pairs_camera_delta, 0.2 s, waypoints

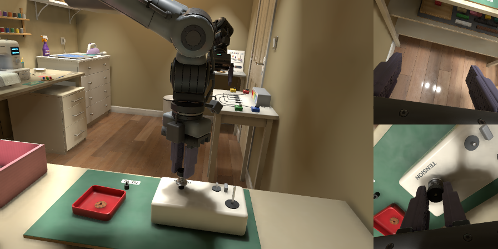R -8 98 560, -7 94 33, 80 25 -54, 23. L 120 -176 1007, -12 90 -42, -99 -12 3, 94. Base. Camera 1190, 7 -94 -33

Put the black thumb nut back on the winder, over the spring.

R: position x=+0 y=+2 z=+1 rotation rx=-2.0 ry=+25.2 rz=+8.8 grip=-4 | L: position x=+0 y=+0 z=+0 | base forward=+0 left=+0 turn_left=+0.0
